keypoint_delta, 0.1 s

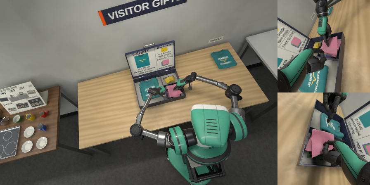R 188 1399 752, 8 100 -2, -98 8 18, 0, tips 32 83 86, 30 111 121, 6 41 64, -10 37 59, -22 37 55. L 5 1330 666, -3 100 -4, -62 -4 -78, 0, tips 33 -78 95, 29 -110 121, 5 -40 63, -10 -37 59, -22 -37 54. Base. Camera 2270, -14 87 47, 99 16 0

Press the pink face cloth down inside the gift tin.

R500495500500501501500501501t500500500i499499501m500500500r500500500l500500500 L500500500t500500500i500500500m500500501r500500500l500500500 B500500500
